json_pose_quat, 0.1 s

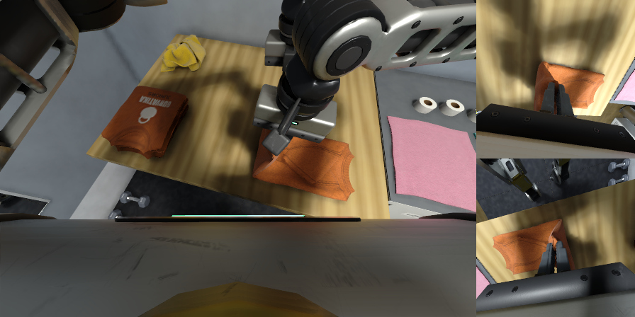R 278 -79 1026, 1 5 -100, 29 96 5, 6. L 438 -126 1026, -4 -13 -99, -29 -95 14, 7. Base. Head 0 64. Camera 102 0 1325, 44 0 -90, 0 -100 0
{"right": {"position": [0.278, -0.079, 1.026], "rotation": [0.003, 0.146, 0.989, 0.025], "gripper": 0.006}, "left": {"position": [0.438, -0.126, 1.026], "rotation": [0.069, 0.987, -0.146, -0.009], "gripper": 0.007}, "base": [0.000, 0.000, 0.000], "head": [-0.001, 1.118]}

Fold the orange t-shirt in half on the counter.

{"right": {"position": [0.279, -0.078, 1.026], "rotation": [0.003, 0.144, 0.989, 0.025], "gripper": 0.007}, "left": {"position": [0.439, -0.123, 1.026], "rotation": [0.069, 0.987, -0.142, -0.009]}, "base": [0.000, 0.000, -0.007]}
